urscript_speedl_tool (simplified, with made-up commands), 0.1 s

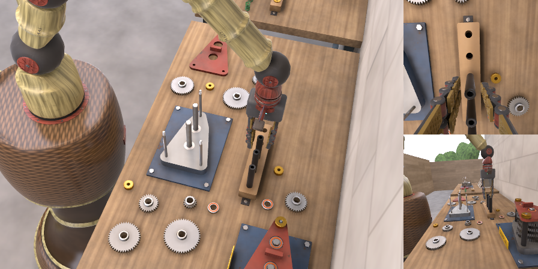R 161 1063 765, 0 100 0, 96 0 -28, 36. Camera 2018, 0 80 59, 100 0 0

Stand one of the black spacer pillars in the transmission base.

speedl(in_tool([0.000, 0.000, 0.000, 0.00, 0.00, 0.00]), a=5)
rq_move(186)
